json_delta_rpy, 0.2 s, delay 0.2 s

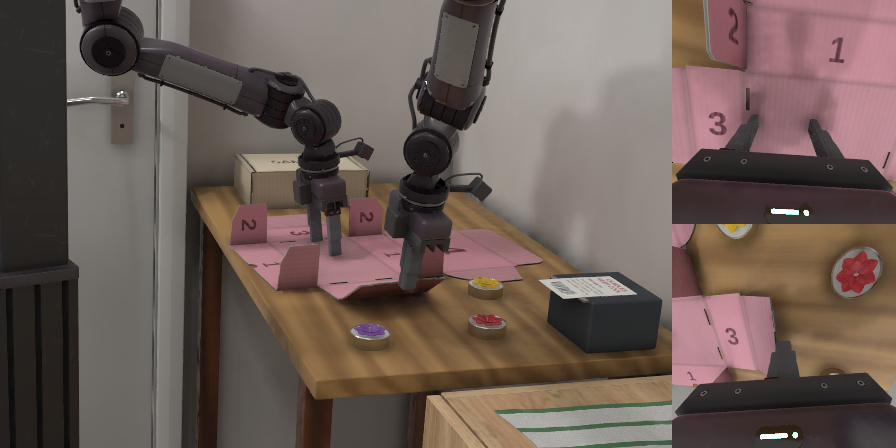R 387 -206 57, 3 17 -98, -17 -97 -17, 0. L 452 106 16, 14 -2 -99, -17 -98 0, 70. Base. Camera -569 -1399 581, 55 79 -28, 83 -55 6

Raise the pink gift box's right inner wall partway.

{"right": {"position": {"x": -0.3, "y": -1.0, "z": -11.4}, "rotation": {"roll": -1.9, "pitch": 0.3, "yaw": 0.0}}, "left": {"position": {"x": 0.2, "y": 0.4, "z": -0.2}}}
